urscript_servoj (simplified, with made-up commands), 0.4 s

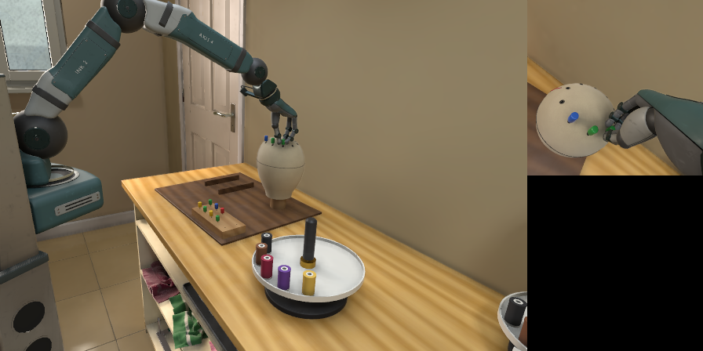R joints 36 31 87 26 0, 595 -370 1064, 0 0 -100, 81 -59 0, 5, tips 15 36 125, 24 56 125, 6 57 125. Torso joints 647. Camera -417 -800 1308, 85 42 -32, 45 -89 3
servoj([0.6288, 0.5370, 1.5141, 0.4461, -0.0021])
rq_move(241)
set_thumb([0.015, 0.036, 0.125])
set_index([0.024, 0.056, 0.125])
set_middle([0.006, 0.057, 0.125])
set_torso([0.647])

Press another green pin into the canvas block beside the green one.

servoj([0.6516, 0.4165, 1.6428, 0.4393, -0.0063])
rq_move(186)
set_thumb([0.015, 0.027, 0.124])
set_index([0.023, 0.067, 0.125])
set_middle([0.006, 0.066, 0.125])
